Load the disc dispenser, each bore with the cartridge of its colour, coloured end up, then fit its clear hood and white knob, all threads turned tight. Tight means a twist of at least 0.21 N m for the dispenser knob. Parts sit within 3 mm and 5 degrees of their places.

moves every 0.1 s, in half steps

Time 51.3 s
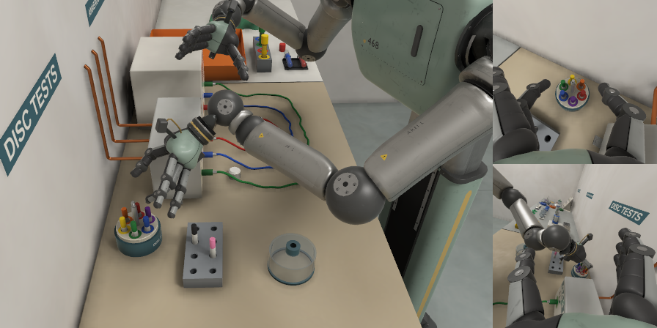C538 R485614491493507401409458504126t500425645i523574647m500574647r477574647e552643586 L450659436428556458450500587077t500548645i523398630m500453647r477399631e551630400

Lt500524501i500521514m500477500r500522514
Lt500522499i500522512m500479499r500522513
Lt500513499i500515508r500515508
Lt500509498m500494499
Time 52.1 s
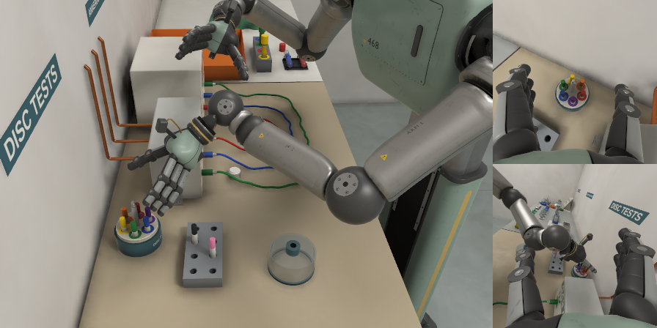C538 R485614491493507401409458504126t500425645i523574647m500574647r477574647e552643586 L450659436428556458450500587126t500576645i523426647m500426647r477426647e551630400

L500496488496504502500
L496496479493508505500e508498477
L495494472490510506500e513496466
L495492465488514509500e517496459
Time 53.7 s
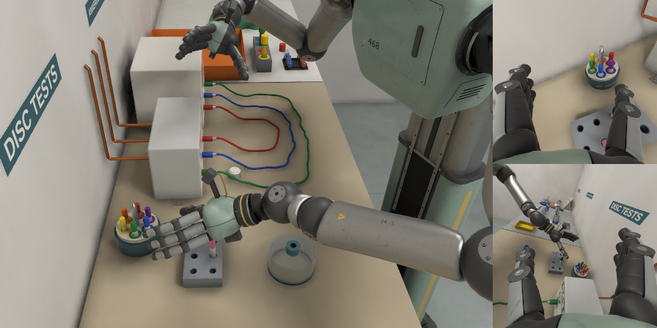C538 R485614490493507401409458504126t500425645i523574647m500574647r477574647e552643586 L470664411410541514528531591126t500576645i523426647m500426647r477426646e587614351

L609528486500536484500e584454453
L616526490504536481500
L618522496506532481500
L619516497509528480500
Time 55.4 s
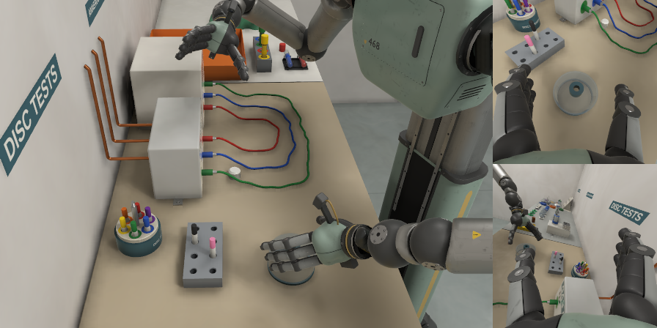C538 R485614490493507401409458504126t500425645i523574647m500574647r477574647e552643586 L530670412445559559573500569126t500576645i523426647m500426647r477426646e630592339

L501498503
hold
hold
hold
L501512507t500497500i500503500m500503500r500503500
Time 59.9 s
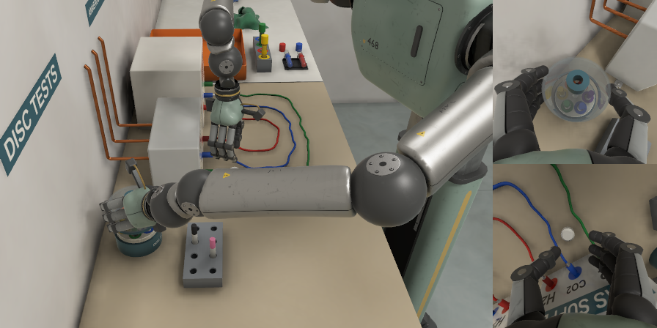C538 R495675490505600495463497407044t500468645i523530647m500530647r477530647e486592566 L444668431449559563578500563094t500559645i523452647m500447646r477449646e552600370

R505540499515488513500e474486441
R504536498e487490470
R504522500501500503500e495496488
R503508502
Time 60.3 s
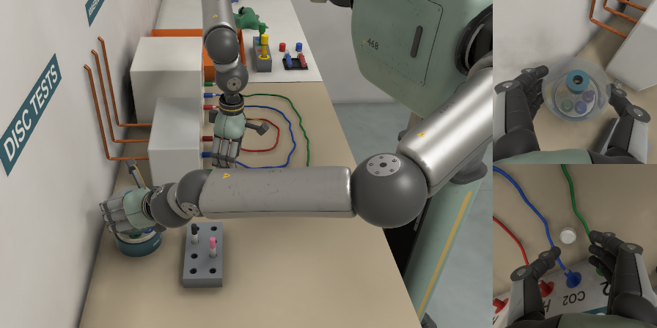C538 R496682490500600500466500406044t500468645i523530647m500530647r477530647e482589558 L444668431449559563578500563094t500559645i523452647m500447646r477449646e552600370

hold
hold
hold
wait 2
R505496499 L505496499
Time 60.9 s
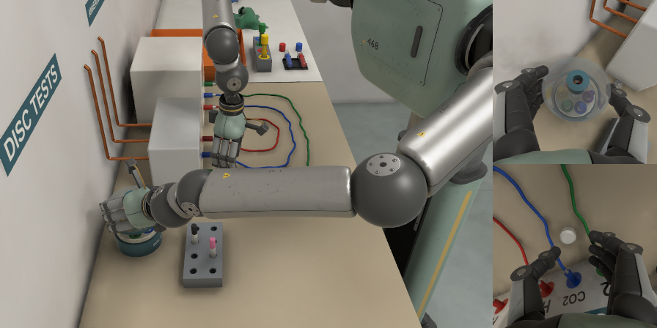C538 R495682490500600500466500406044t500468645i523530647m500530647r477530647e482589558 L444668431449559563578500563094t500559645i523452647m500447646r477449646e552600370

hold
hold
hold
L502500501
L502504504
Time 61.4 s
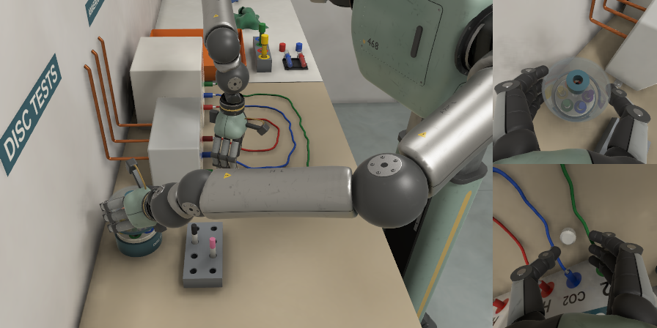C538 R496681490500600500466500406044t500468645i523530647m500530647r477530647e482589558 L444668431449559563578500563094t500559645i523452647m500447646r477449646e552600370

L504508505
L502508504
L502508504
L503508502
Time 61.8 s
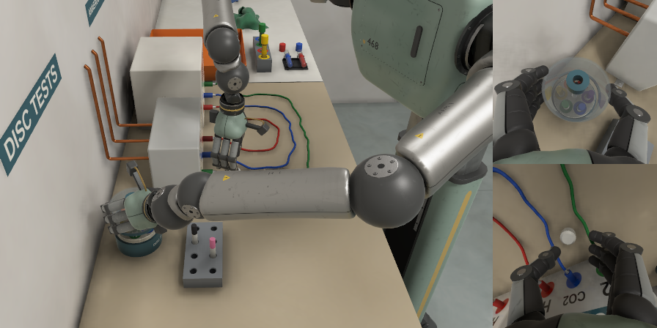C538 R496681490500600500466500406044t500468645i523530647m500530647r477530647e482589558 L444670432449559563578500563094t500559645i523452647m500447646r477449646e552601371

L504510500
L503508499
L503508499
L503508499
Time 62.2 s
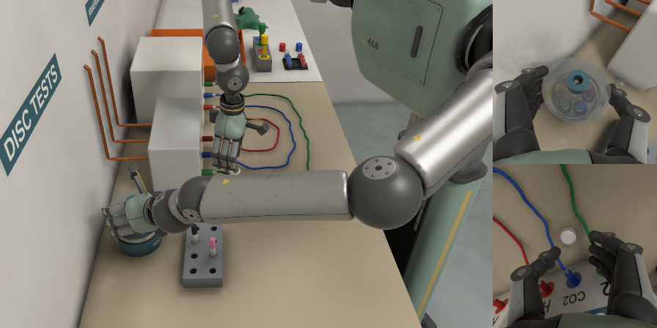C538 R496681490500600500466500406044t500468645i523530647m500530647r477530647e482589558 L444672432449559563578500563094t500559645i523452647m500447646r477449646e552603371

L503510499
L504510500
L503510502
L503510502
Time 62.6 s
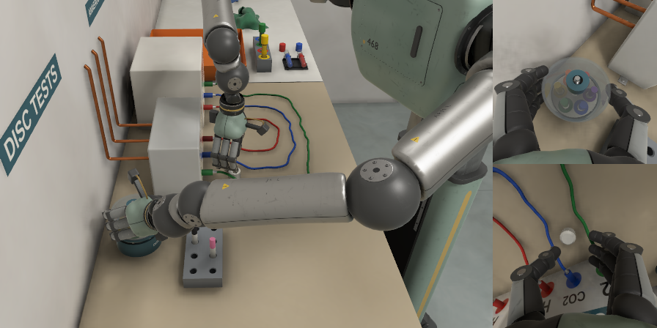C538 R496681490500600500466500406044t500468645i523530647m500530647r477530647e482589558 L444675432449559563578500563094t500559645i523452647m500447646r477449646e551604372

L504508500
L504506500
hold
hold
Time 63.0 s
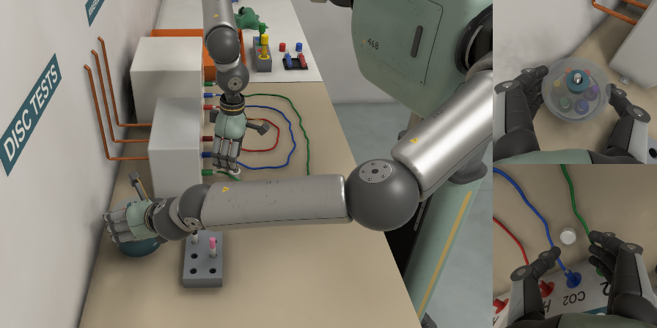C538 R496681490500600500466500406044t500468645i523530647m500530647r477530647e482589558 L444676432449558563578500563094t500559645i523452647m500447646r477449646e551605373

L503498502
hold
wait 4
R506510506e499496497 Lt500491501i500503500m500506500r500505500
R512524511e498490499 Lt500501500i500500501m500500501r500500501
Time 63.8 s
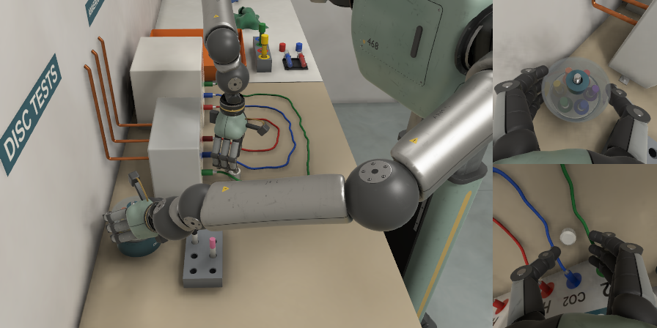C538 R496682490500600500466500406044t500468645i523530647m500530647r477530647e482589558 L444676432449559563578500563094t500559645i523451647m500447646r477448646e551605373

R513530514e499492497 Li500499500m500499500r500499500
R511530513e499494497 Lt500501500
R507530508 Lt500501500i500500499m500500499r500500499
R503528502t500501500i500498500m500498500r500498500 Lt500501500i500499500m500499500r500499500
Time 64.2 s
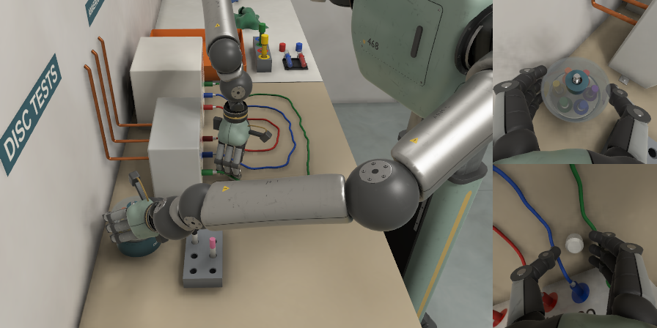C538 R498689493500600500466500406044t500468645i523530647m500530647r477530647e482588558 L444676432449559563578500563098t500560644i523450647m500445646r477446646e551605373

R504526500t500505500i500495500m500495500r500495500 Lt500505500i500495500m500496500r500495500
R503520499t500508500i500492500m500492500r500492500 L503498499502500501500t500506500i500488500m500492500r500491500
R502512501t500511500i500490500m500490500 L504506500506500506500t500506500i500487500m500492500r500491500
Rt500504500i500495500m500495500r500495500 L504514500513500510500t500502500i500491500m500495500
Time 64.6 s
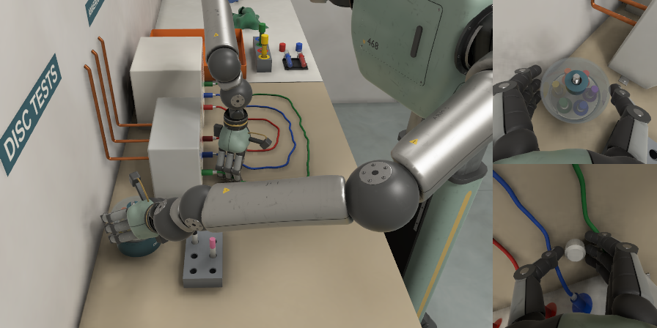C538 R498694493500600500466500406031t500475645i523523647m500523647r477523647e482591558 L444677432448557564578501563110t500566644i523439647m500438646r477438646e552606373

Ri500495500m500495500r500495500 L503524502522500515500i500497500
Rt500504499i500499500m500497499r500498500 L503532502526500519500
Rt500513496i500495498m500493498r500496498 L505536503527500522500
Rt500520492i500492497m500490496r500492497 L503534502527500522500t500495501i500501500m500503501r500503501
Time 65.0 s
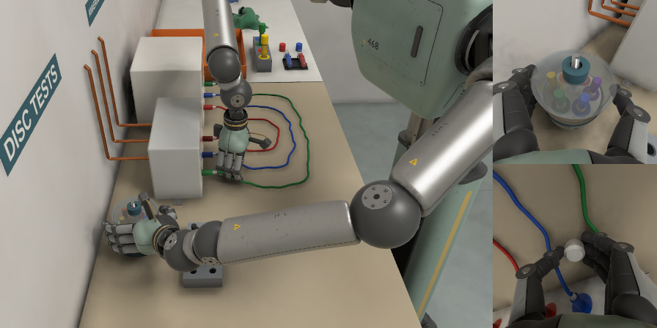C538 R498694493500600500466500406028t500477645i523518646m500522647r477519646e482591558 L444683433442538572578500563112t500566644i523436647m500436646r477436646e556618376

R503498499t500520492i500492497m500488496 L503524502521500516500t500493501i500505500m500506501r500506501
Rt500517494i500493498m500483495r500493498 L505518503515500511500t500494500m500506500r500506500
Rt500512496i500496499m500480494 L502504501508500507500t500497500i500505500r500501500
Ri500498500m500478493 Li500505500m500499500r500498500
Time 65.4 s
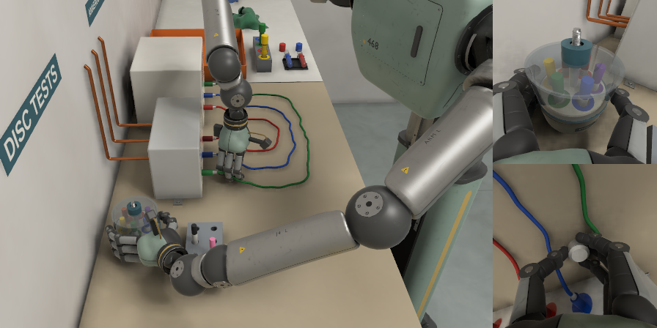C538 R498694493500600500466500406026t500483643i523510643m500526648r477512644e482591558 L444687433439524576578500562102t500560645i523441647m500440646r477440646e556626383

Rt500509497i500501501m500483496r500499500 L504500500t500499500i500505500
Rt500508498i500502501m500485496r500501501 Lt500498500i500501500
Rt500507498i500503501r500502501 Lt500497500i500499500
Rt500506499m500486497 Lt500497500
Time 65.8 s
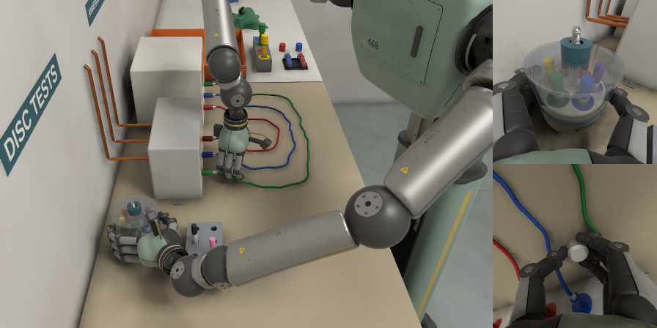C538 R498694493500600500466500406026t500482644i523510644m500526648r477512644e482591558 L444687433439524576578500562102t500559645i523442646m500439647r477438647e556626383

Rt500504499i500503501m500487497r500503501
Rt500504499 Lt500498500
Rt500503499i500502501m500489497
Rr500502501
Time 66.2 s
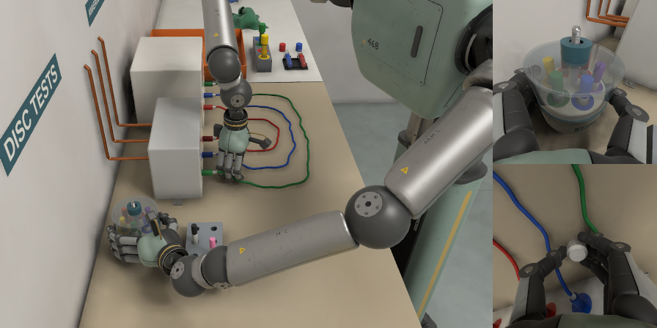C538 R498694493500600500466500406027t500480645i523513645m500524648r477514645e482591558 L444688433439524576578500562100t500556645i523441646m500439647r477438647e556626383

R503494499502498501500t500503499i500502500m500489497
R503478499502496501500i500501500m500488497 Lt500503500i500501500
R503454499500494500500t500505499m500487497e496470502 Lt500494501i500506501m500505501r500505501
R503428499500488500500t500507498i500499500r500499500e492434498 Lt500484501i500510501m500510501r500510501
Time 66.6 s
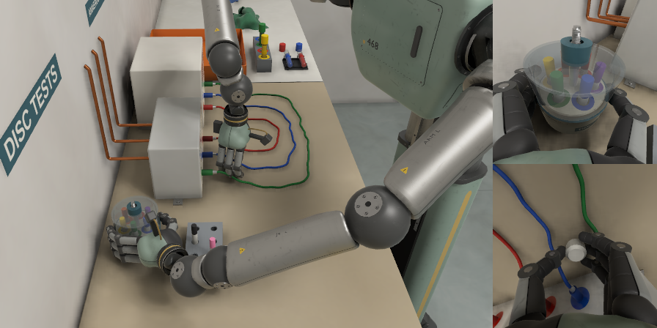C538 R498689493500600500469500405027t500478645i523515645m500523647r477516646e482588558 L444688433439524576578500562099t500556645i523442647m500439647r477439647e556626383

R503408499500482500500e492412493 L504496500t500478500i500513501m500512501r500513501
R502398497500480500500m500489497e500404496 Lr500511502
R496398491500478500500t500507498m500490497e505408491 Lt500479499i500512501m500512501r500512501
R481406473503478499500m500491497e502416476 Li500512501
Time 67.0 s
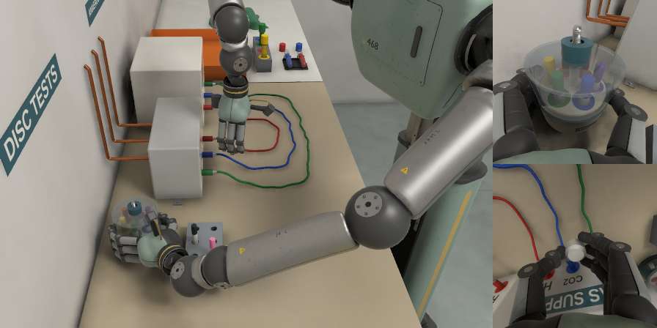C538 R497668492500600499483499401027t500478645i523514645m500523647r477515646e482568558 L444688433440524576578500562095t500554646i523444647m500442647r477441647e556626383

R462418453503478499500t500506498i500501500r500501500e499426461
R448436438500478500500e498444451
R440452431500478500500e496458442
R438466428500478500500m500490497e498458427
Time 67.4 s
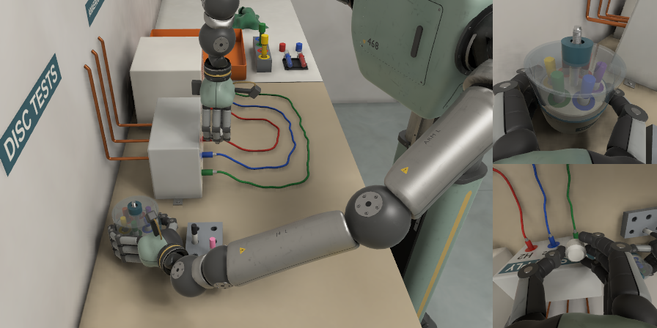C538 R488655482500600500498500400027t500478645i523514645m500523647r477515646e482555548 L444688433440524576578500562094t500554645i523444647m500442647r477441647e556626383

R435472424500478500500e499464421
R433474423500478500500t500507498i500499500m500489497r500499500e498478418
R435476424499478502500
R434476426499478502500
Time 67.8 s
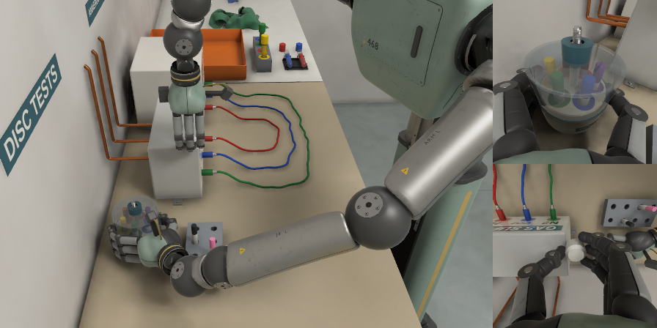C538 R471649463501600500516500401027t500478645i523514645m500523647r477515646e481549532 L444688433439524576578500562094t500554645i523445647m500442647r477441647e556626383

R434476426499478502500
R434478426499478502500
R434480426499478502500e516498399
R432484425501478503500t500506499m500490498r500501500e522508388
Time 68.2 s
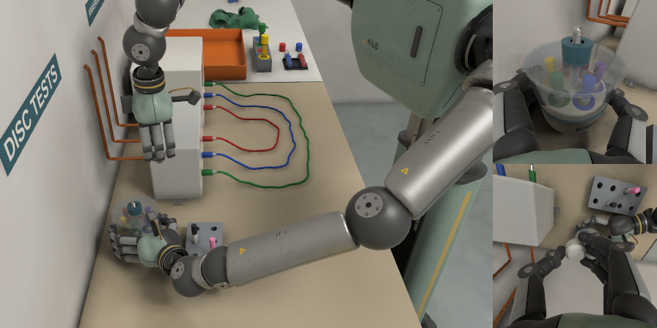C538 R458646449501600500531500405027t500478645i523514645m500523647r477515646e483548513 L444688433439524576578500562094t500554645i523445647m500442647r477441647e557626383

R435494428501478503500i500501501e524530389
R451524445499480502500t500505498m500490497e518546407
R468546463499482502500t500505498i500501500m500491497
R482550483499486502500t500504499r500501500
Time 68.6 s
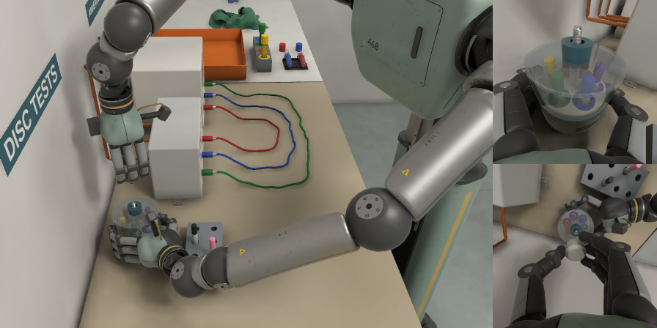C538 R444650434500600501547500412027t500478645i523515646m500522647r477516646e488555493 L444688432439524576578500562094t500554645i523445647m500442647r477441647e557626383

R495538497499482502500t500504499i500501500m500492498
R501518505499452502500t500505498m500490497e499514493
R504504505499422502500t500507498i500499500e500510491
R502498504499408502500r500499500e500510491
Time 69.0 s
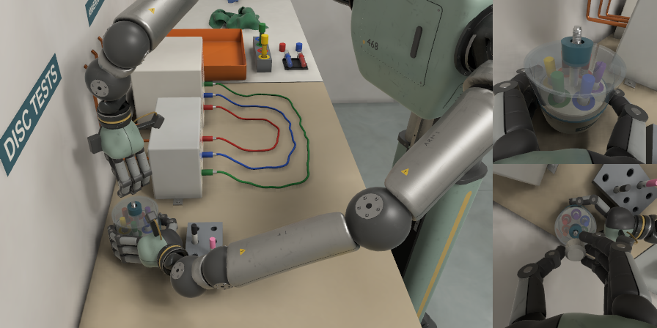C538 R443655433500600500574500433027t500478645i523515646m500522647r477516646e487558492 L444688432439524576578500562094t500554645i523445647m500442647r477441647e557626383

R502498504502404501500t500508498
R502498504502404501500m500489497e503506490
R504496500499404502500t500507498
R503500502500406500500t500506498m500491497e502510492
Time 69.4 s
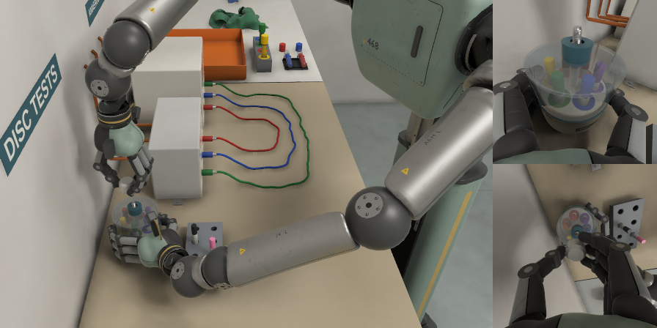C538 R444655433500600500600500499027t500478645i523514646m500522647r477515646e487558492 L444688432439524576578500562094t500554645i523445647m500442647r477441647e557626383

R502498504502406501500e502516488
R503500502502404501500t500505498i500501500
R503496502500414500500t500505499r500501500e502506492
R503496502500448500500m500490497
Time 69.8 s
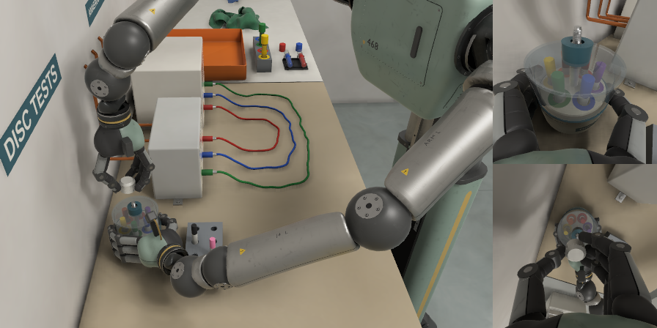C538 R443655433500600500578500563027t500478645i523515646m500523647r477516646e487558492 L444688432439524576578500562094t500554645i523445647m500442647r477441647e557626383

Rt500506498i500499500m500489497r500500499
Rt500507498r500499500
Rm500490497
hold
hold
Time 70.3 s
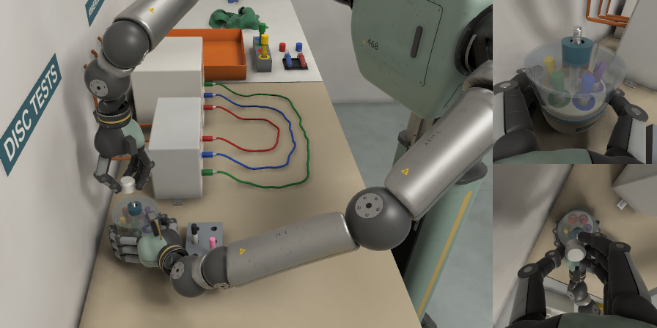C538 R443655433500600500573500568027t500478645i523514646m500522647r477515646e487558492 L444688433439524576578500562094t500554645i523445647m500442647r477441647e557626383

R504498505
hold
R504498505t500506498i500501500m500491498r500501500
hold
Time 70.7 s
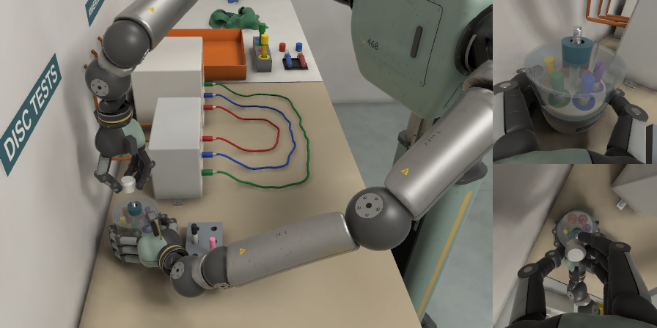C538 R444655434500600500573500568027t500478645i523514646m500522647r477515646e487558492 L444688433439524576578500562094t500554645i523445647m500442647r477441647e557626383

hold
Rm500490497
R503502502
R505506503t500506498m500489497r500499500
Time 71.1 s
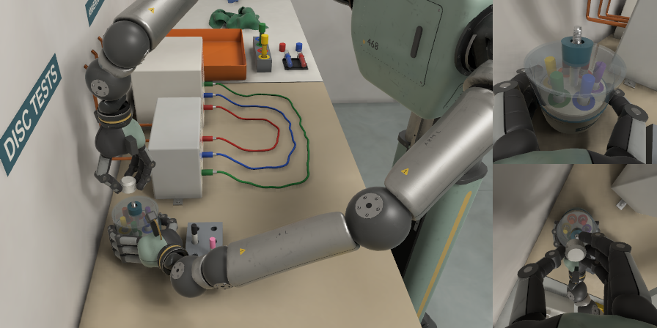C538 R444656434500600500573500568027t500478645i523515646m500523647r477516646e487558492 L444688432439524576578500562094t500554645i523445647m500442647r477441647e557626383

R505508503i500499500
R505510503t500507498
R505510503
R505510503
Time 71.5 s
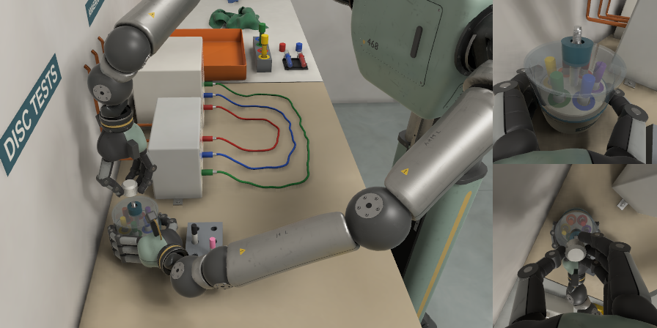C538 R444658434500600500573500568027t500478645i523514646m500523647r477515646e487560493 L444688433439524576578500562094t500554645i523445647m500442647r477441647e557626383

R505508503t500506498m500491497
R505510503
R505510503t500505499i500501500r500501500
R505510503m500490497
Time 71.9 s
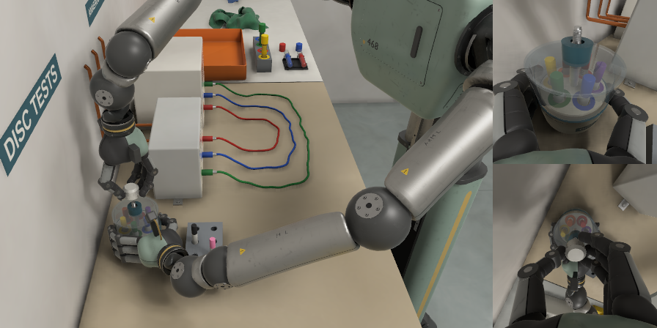C538 R444661434500600500573500568027t500478645i523514646m500523647r477515646e486561493 L444688433439524576578500562094t500554645i523445647m500442647r477441647e557626383

R505508503
R505508503t500506498
R503508502
R503510502
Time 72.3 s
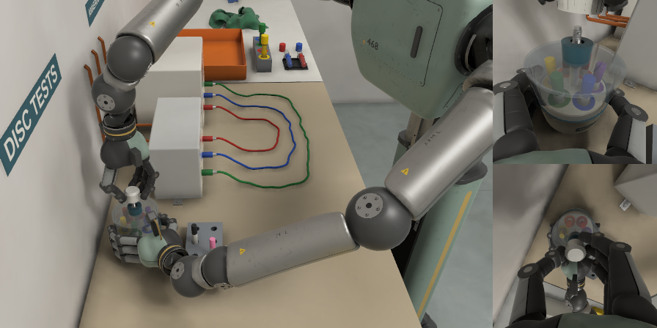C538 R445663434500600500573500568027t500478645i523515646m500522647r477516646e486562493 L444688433439524576578500562094t500554645i523445647m500442647r477441647e557626383

R503510502t500507498m500490497r500499500
R503510502i500499500m500489497
R503510502
R502510504
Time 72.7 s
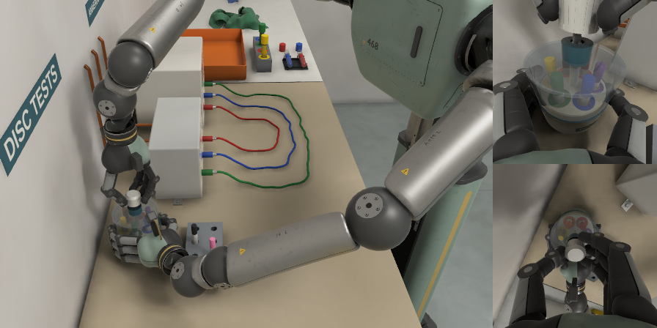C538 R445666434500600500573500568027t500478645i523514646m500522647r477515646e486564492 L444688432439524576578500562094t500554645i523445647m500442647r477441647e557626383

R502508504m500490497
R503510502m500491498
R503510502t500506498i500501500m500490497r500501500
R503498502m500491498
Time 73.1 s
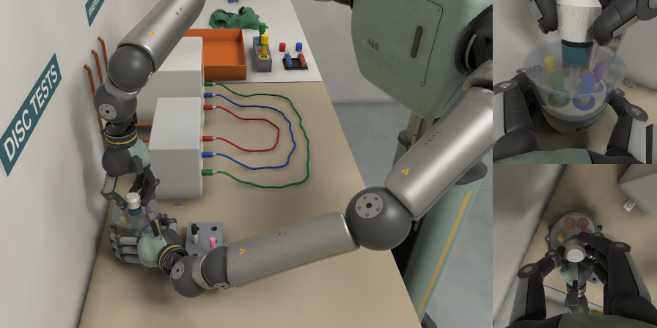C538 R445667434500600500573500568027t500478645i523514646m500522647r477515646e486565492 L444688432439524576578500562094t500554645i523445647m500442647r477441647e557626383

hold
R502498504
hold
hold
hold
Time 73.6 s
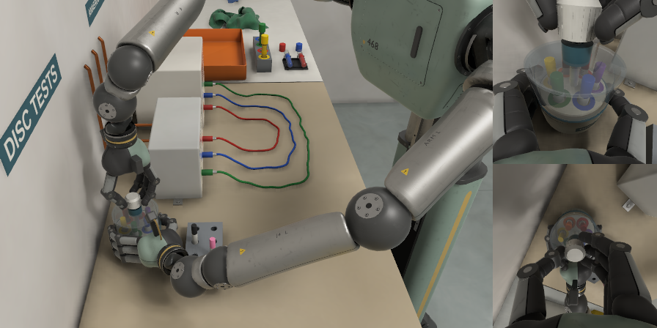C538 R445667434500600500573500568027t500477645i523515646m500522647r477516646e486565492 L444688432439524576578500562094t500554645i523445647m500442647r477441647e557626383

R502498504500506500500
R502498504499542502500t500509497i500499499m500490497r500499499
R502500504499580502500
R501500505498596499500t500510497i500499500r500499500
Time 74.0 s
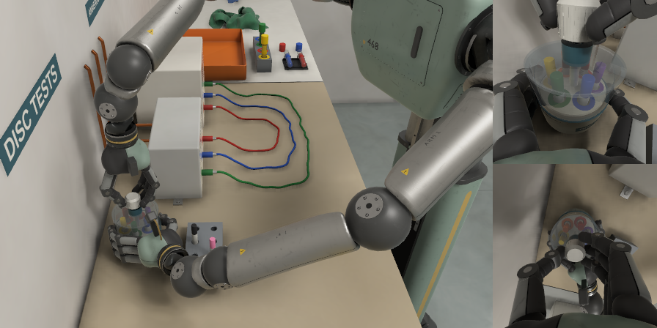C538 R445667434500600500590500543027t500478645i523514645m500522647r477515645e485567493 L444688432439524576578500562094t500554645i523445647m500442647r477441647e557626383

R501500505498600499500i500499500m500489497r500499500
R501500505500602500500t500510497m500488497
R503500506500602500500e501516494
R503498506498602499500t500508498m500489497
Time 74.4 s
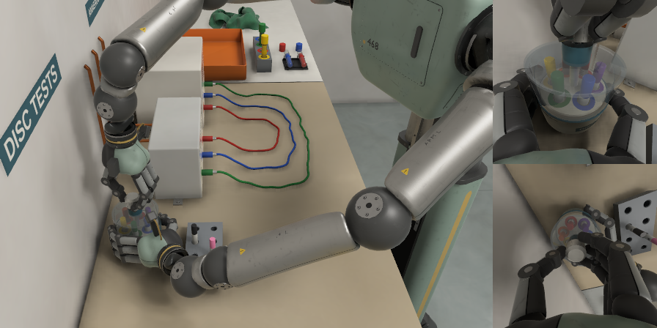C538 R445667434500600500595500469026t500479645i523513645m500523647r477514645e484571494 L444688432439524576578500562094t500554645i523445647m500442647r477441647e557626383

R503500506500600500500t500507498e501506494
R503500506500602500500t500506498m500489497e501500494
R503498506500600500500t500505498i500501500m500489497r500501500
R503500506500602500500t500504499e501504494
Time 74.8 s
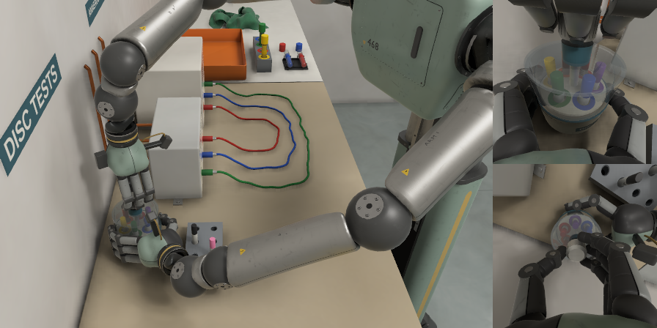C538 R445667435500600500548500412027t500479645i523513645m500524647r477514645e484572495 L444687432439524576578500562094t500554645i523445647m500442647r477441647e557626383

R506500506498600499500i500501501e502496497
R504500505500600500500e502500492
R504500505500602500500e502504492
R504500505500602500500e501502494
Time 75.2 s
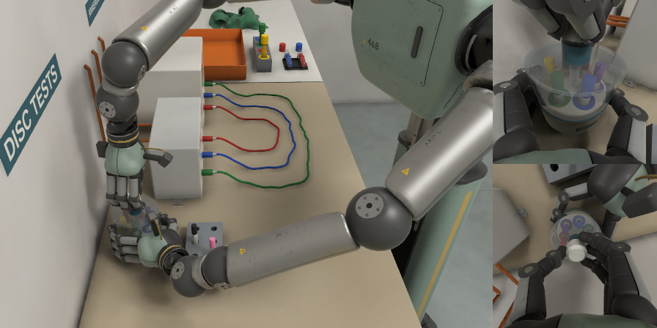C538 R445667435500600500475500403027t500479645i523514646m500524647r477515645e484571495 L444687432439524576578500562094t500554645i523445647m500442647r477441647e557626383

R504500505498602499500e504504493
R504500505498600499500t500503499m500489498e504506493
R504500505500600500500
R504500505500600500500m500490498
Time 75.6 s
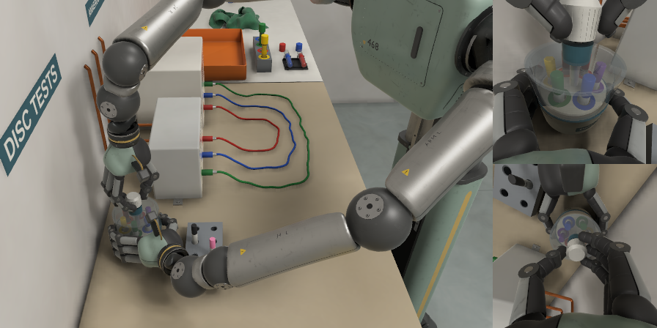C538 R446667434499600500416499446027t500479645i523514646m500524648r477515645e484572495 L444687432439524576578500562094t500554645i523445647m500442647r477441647e557626383

R502502504498596499500t500502499m500492498
R501502505498560499500t500501500m500498499
R500500504501512498500t500501500m500501500
R501498503502456501500t500499500i500501500r500501500e507486483
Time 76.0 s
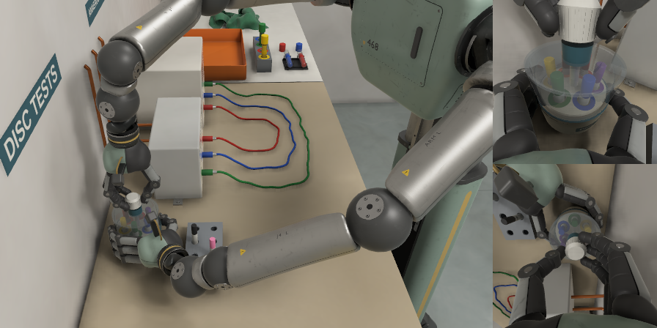C538 R445667435500600500401500487028t500478645i523514646m500524647r477515645e484575495 L444687432439524576578500562094t500554645i523445647m500442647r477441647e557626383

R502498501502414501500i500502500m500501500r500502500e506468485
R501498503502396501500t500499500m500502500r500502500
R503496502500392500500t500497500i500504500m500504500r500504500
R504498500500392500500t500494500i500509501m500506500r500508501
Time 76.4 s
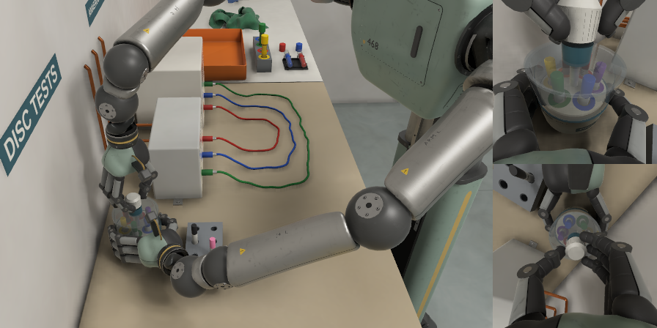C538 R445667435500600500433500425032t500477645i523517646m500526648r477518645e484569494 L444688432439524576578500562094t500554645i523445647m500442647r477441647e557626383

R503498502502392501500t500494500i500510500m500504499r500509501
R504498500502392501500i500508500m500501499
R503498502500392500500m500498499e505494491
R503498502500394500500e501508494
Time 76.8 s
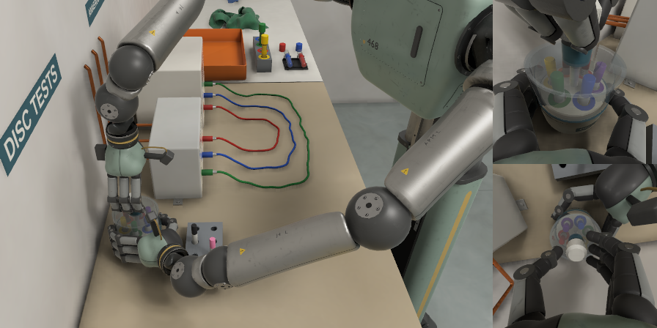C538 R445667434500600500508500400041t500471645i523526646m500529647r477526646e485565493 L444688433439524576578500562094t500554645i523445647m500442647r477441647e557626383

R503498502502394501500r500502501e501510494
R503498502502392501500m500499500r500501500
R503498502502392501500r500501500e504500493
R503498502502392501500e502510492
